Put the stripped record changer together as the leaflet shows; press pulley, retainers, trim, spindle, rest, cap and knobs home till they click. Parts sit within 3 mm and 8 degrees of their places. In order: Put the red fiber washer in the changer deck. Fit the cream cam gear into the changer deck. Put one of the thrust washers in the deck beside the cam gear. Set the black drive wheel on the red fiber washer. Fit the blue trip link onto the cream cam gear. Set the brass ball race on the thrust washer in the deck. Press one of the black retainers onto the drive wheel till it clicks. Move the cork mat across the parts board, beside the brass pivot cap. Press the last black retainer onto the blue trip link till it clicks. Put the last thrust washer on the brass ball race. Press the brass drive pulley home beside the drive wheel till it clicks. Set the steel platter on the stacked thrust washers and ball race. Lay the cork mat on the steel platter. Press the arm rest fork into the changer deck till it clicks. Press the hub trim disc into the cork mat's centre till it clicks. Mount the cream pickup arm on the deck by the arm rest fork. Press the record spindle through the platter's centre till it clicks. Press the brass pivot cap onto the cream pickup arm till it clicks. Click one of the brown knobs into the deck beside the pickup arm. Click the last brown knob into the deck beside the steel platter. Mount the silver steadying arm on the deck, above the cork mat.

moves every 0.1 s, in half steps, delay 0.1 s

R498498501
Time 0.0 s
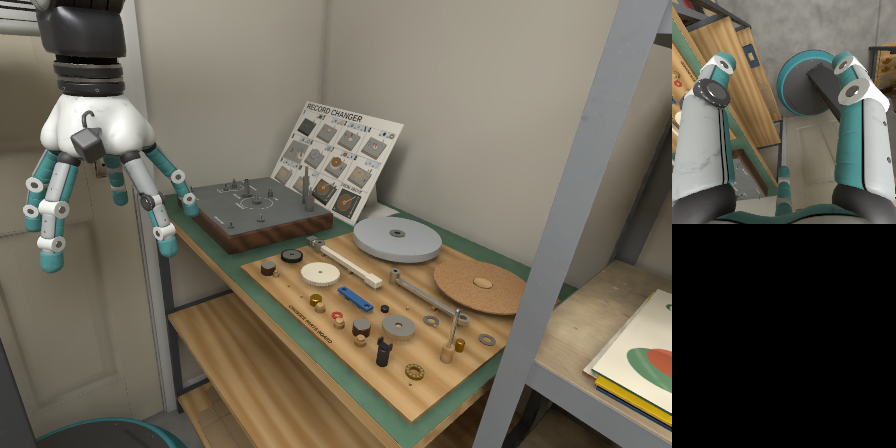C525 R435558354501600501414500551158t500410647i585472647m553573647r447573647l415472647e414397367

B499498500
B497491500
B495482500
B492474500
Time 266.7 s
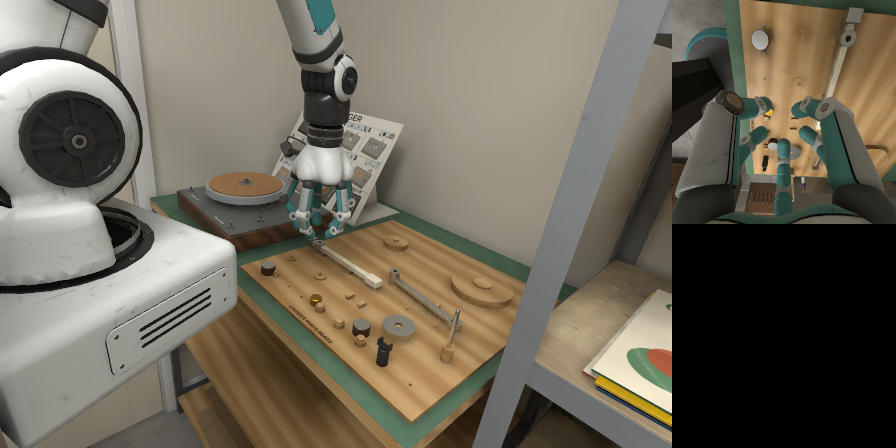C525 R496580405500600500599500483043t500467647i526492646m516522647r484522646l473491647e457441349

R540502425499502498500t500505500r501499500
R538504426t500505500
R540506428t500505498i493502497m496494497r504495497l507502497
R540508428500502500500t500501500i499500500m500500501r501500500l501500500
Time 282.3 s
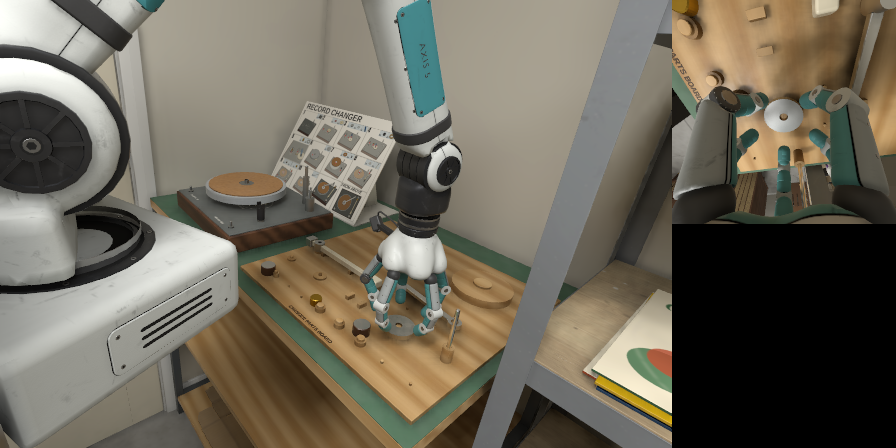C525 R531603379500600500591500458070t500457647i541487647m525535647r475535647l459487647e485453352

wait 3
R497498500
hold
R497498500
hold
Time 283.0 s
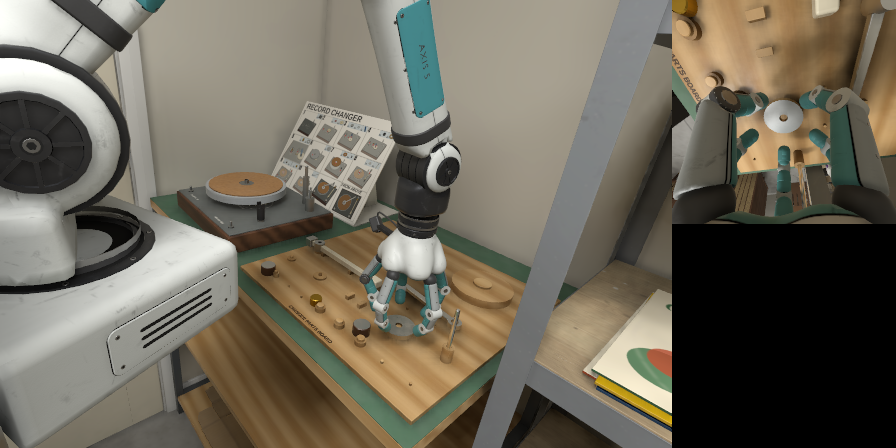C525 R531603380500600500591500458070t500457647i541487647m525535647r475535647l459487647e485453352

hold
hold
R499506498
R498512497
R498518497
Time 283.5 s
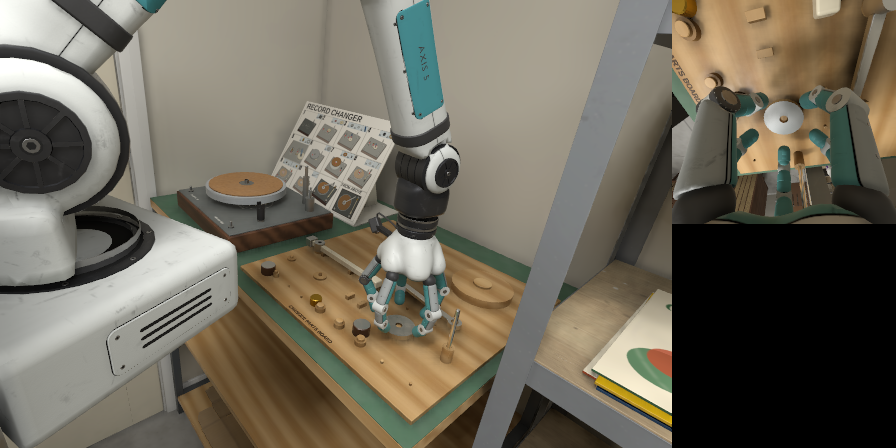C525 R531604380500600500591500458070t500457647i541487647m525535647r475535647l459487647e486454352

R499520498
R499516498
R499508498
hold
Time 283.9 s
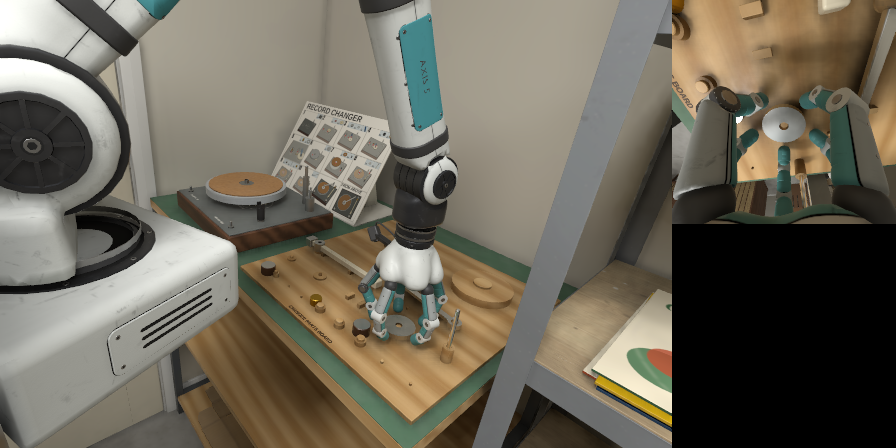C525 R531607380500600500591500458070t500457647i541487647m525535647r475535647l459487647e488456354

R499500498
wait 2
Rt500503500i498500500m499498500r501498500l502501500
Rt500506500i495502500m497495500r503496500l505502500
Rt500509500i492503500m495492500r505493500l508503500
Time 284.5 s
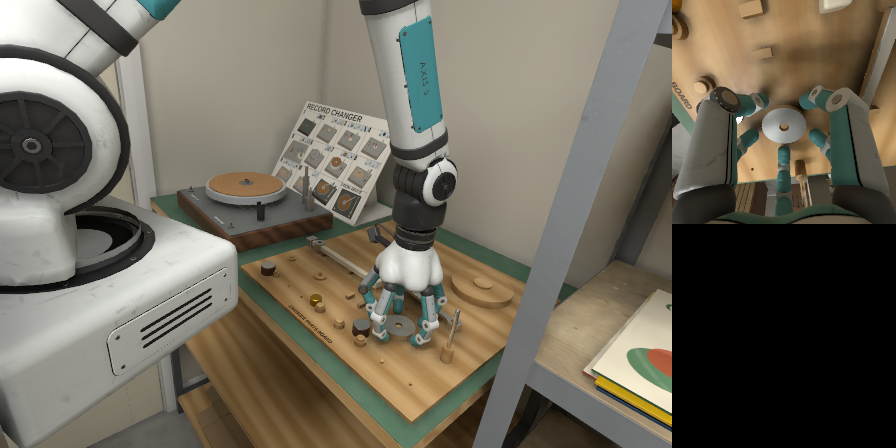C525 R531608380500600500591500458065t500460647i539487647m524533647r476533647l461487647e488456354

Rt500506500i490503500r506491500l510503500
Rt500506500i495501500m496495500r503496500l505501500
Rt500504500i495501500m497496500r503496500l505501500
Rt500503498i496501498m497497498r502497498l504501498
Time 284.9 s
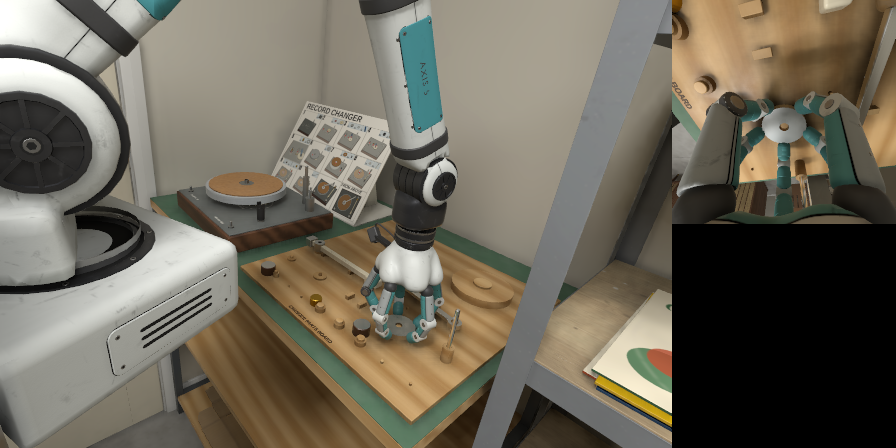C525 R531608380500600500591500458050t500468647i532489647m519526647r480527647l468490647e488456354

Rt500506497i490503496m494492496r506492496l509503496
Rt500510495i485505493m491488493r509488493l515505493
Rt500510496i485505494m491488494r509488494
Ri485505494
hold
Rr509489495
R499496498
R499490498
R499480498
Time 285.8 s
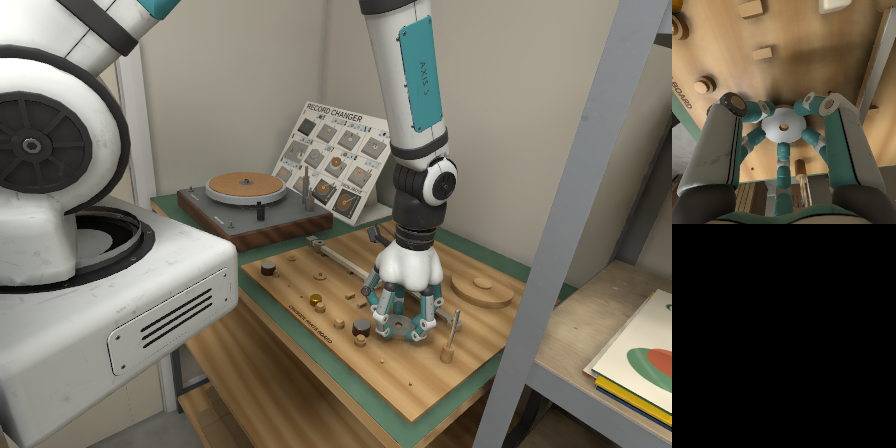C525 R531606380500600500591500458047t500469646i531490646m519525646r481526646l469490646e487456353

R497464502
R491448509
R477434526
R465428547500502500500
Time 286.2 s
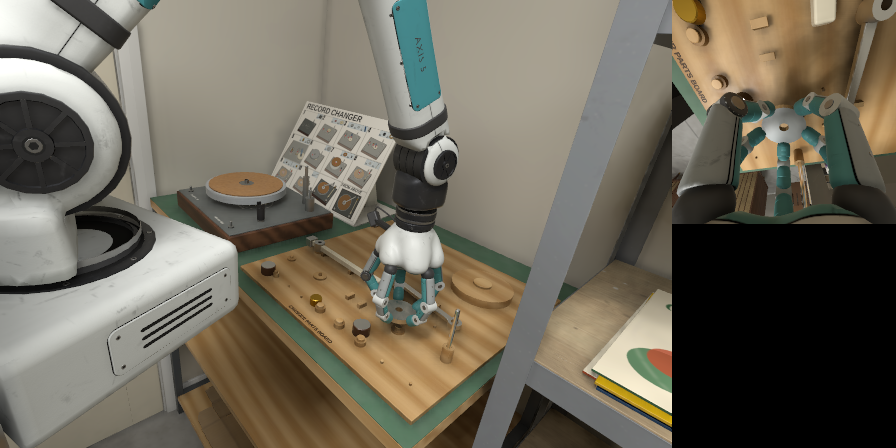C525 R527595384501600500591500458047t500469646i531490646m519525646r481526646l469490646e480450351

R452434564
R444446574501502502500
R439458580501504502500
R439466583r510489495l515503495
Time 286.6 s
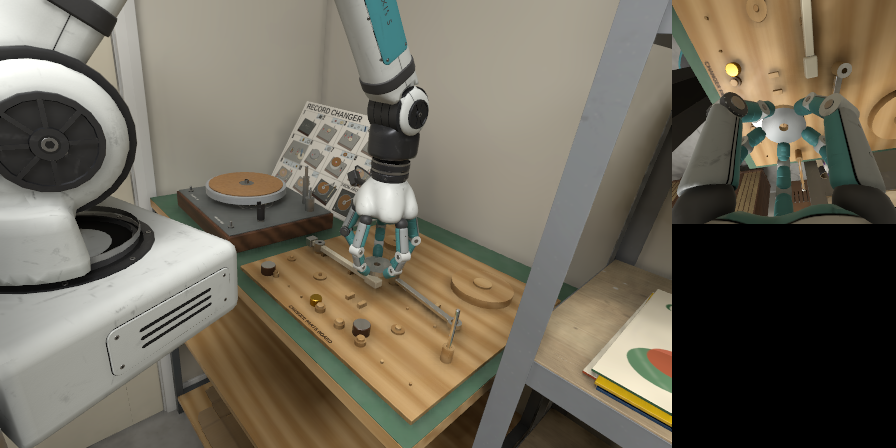C525 R517585398501600500590500456047t500469646i531490646m519525646r481526646l469490646e468445352

R438472586500502500500
R438476586501504502500
R435480585501504502500
R435482585
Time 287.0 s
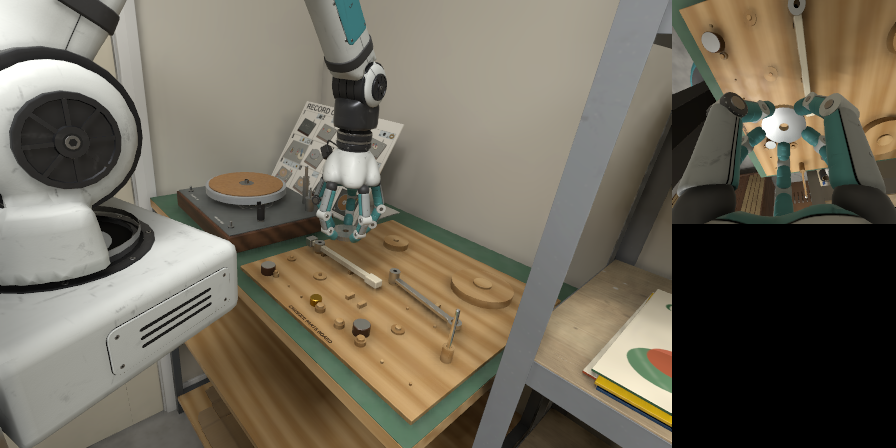C525 R503580416501600500589499454047t500469646i531490646m519525646r481526646l469490646e462445357

R436486587501502502500
R436488587501504502500
R436490587
R436490587501502502500
